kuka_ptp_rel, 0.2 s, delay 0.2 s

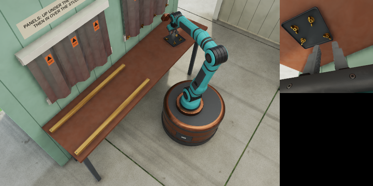R joints 91 -16 118 -4 59 -2, 36 -496 939, -7 -32 -94, 100 2 -7, 24. Base. Camera 905 884 2289, -21 -54 -82, -92 40 -3

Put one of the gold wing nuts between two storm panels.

PTP_REL {A1 -0.12, A2 3.30, A3 0.52, A4 0.31, A5 -1.36, A6 0.73}
